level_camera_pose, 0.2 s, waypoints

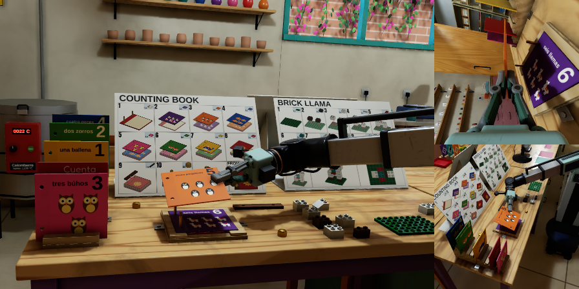R 15 240 899, -83 19 -52, 3 95 30, 2. Camera 1202, 1 17 98, 100 -5 0
R504560475417519448503595530002

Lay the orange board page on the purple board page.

R507562475418514445509599512000
